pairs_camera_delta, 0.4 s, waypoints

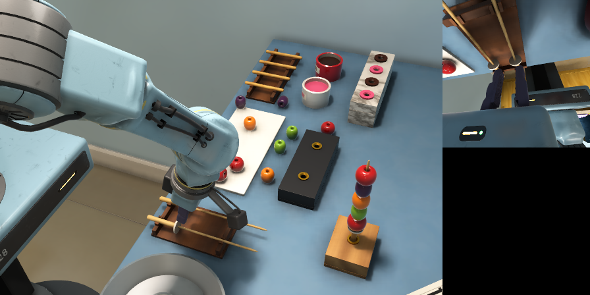R -63 113 870, -20 64 74, -40 64 -66, 22. Camera 740, -5 -73 -68

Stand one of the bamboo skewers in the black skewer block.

position x=+4 y=+30 z=+29 rotation rx=-0.4 ry=+0.1 rz=-0.6
